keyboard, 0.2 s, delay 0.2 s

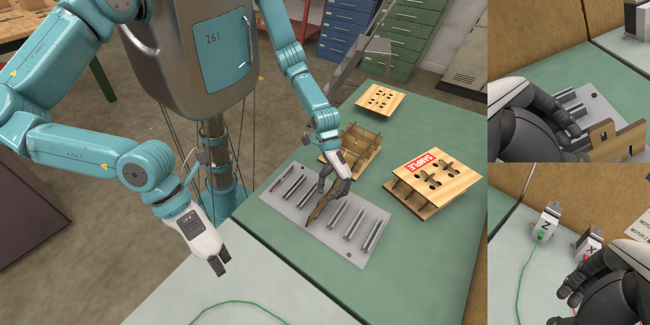R -66 470 186, 12 99 8, 56 0 -83, 23, tips 15 28 124, 21 65 126, 4 66 125. L 240 613 417, -28 91 -31, -74 0 67, 17, tips 15 -30 124, 21 -62 125, 4 -63 125. Base. Camera 1587, -2 74 67, 100 2 0

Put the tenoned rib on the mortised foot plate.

L> a4 f11 s3
